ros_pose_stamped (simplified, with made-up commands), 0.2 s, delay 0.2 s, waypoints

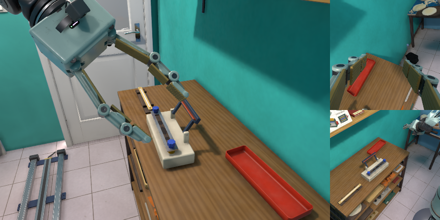R 640 -223 385, 60 -48 -64, -80 -41 -45, 97. Camera 540 -580 613, 25 82 -52, 95 -31 -2
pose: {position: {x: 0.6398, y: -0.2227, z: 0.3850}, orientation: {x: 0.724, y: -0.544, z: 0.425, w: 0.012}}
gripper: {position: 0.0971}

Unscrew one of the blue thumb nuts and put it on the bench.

pose: {position: {x: 0.6265, y: -0.1836, z: 0.3585}, orientation: {x: 0.529, y: -0.764, z: 0.356, w: -0.098}}
gripper: {position: 0.0427}
